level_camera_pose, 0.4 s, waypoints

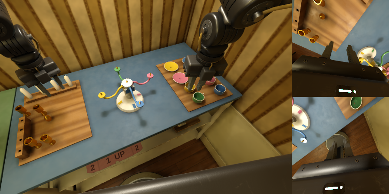R 175 368 319, 0 100 0, 100 0 2, 22. L -363 415 345, 1 100 0, 72 0 70, 44. Base. Camera 1379, 0 80 60, 100 0 0
R544592330500600500600500502022 L409604336501600500572500570044 B500500500

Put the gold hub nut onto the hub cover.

L386608329500600500554500584044
